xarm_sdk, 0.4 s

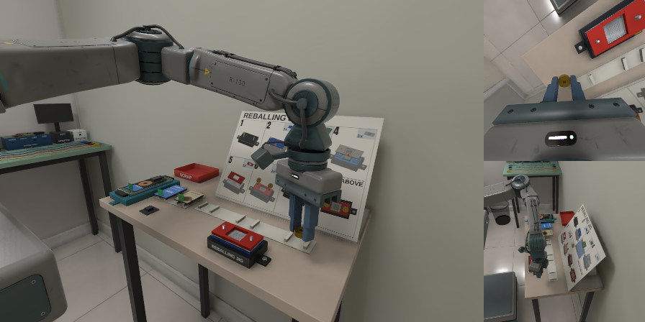R 472 -305 883, 0 0 -100, 47 88 0, 23. Base. Camera 104 -419 1118, 80 53 -28, 56 -83 0
arm.set_servo_cartesian([472.2, -304.9, 882.6, -179.9, 0.1, 152.2])
arm.set_gripper_position(181)
base.move(0.0, 0.0, 0.0)

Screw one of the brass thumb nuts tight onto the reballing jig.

arm.set_servo_cartesian([467.8, -283.4, 883.4, -179.9, -0.1, 196.1])
arm.set_gripper_position(120)
base.move(-0.2, 0.0, 0.0)
